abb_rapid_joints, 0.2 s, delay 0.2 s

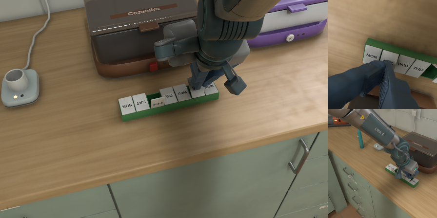R joints 4 59 82 7 16 -12, 769 -47 52, 40 0 -91, -1 100 0, 0. Torso joints 303. Camera 308 122 547, 63 -12 -77, -25 -97 -5
MoveAbsJ [4.3,58.7,81.8,7.1,15.6,-11.5], vmax, fine, tool0;
g_MoveTo 0.0;
Set_torso [303.1];

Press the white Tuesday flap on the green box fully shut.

MoveAbsJ [4.2,61.8,77.5,7.4,16.6,-11.5], vmax, fine, tool0;
